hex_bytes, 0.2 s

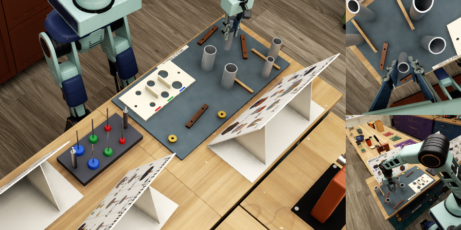R 328 1417 1395, 1 100 1, -85 1 -52, 27. Base. Camera 1539, 7 81 58, 100 -9 0

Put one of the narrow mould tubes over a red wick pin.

8008017B6800800800D89800800800
